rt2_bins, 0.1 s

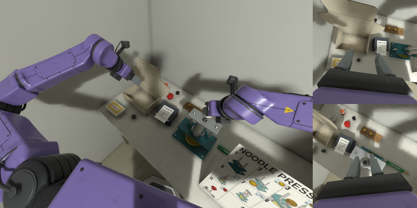R 448 -92 298, 48 14 -87, 30 -96 1, 30. L 500 276 324, 46 -20 -87, -39 -92 0, 64. Base. Camera 121 25 693, 58 20 -79, 33 -94 0

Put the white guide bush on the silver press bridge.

0 128 128 126 128 128 128 200 128 128 128 128 128 128 82 128 128 128
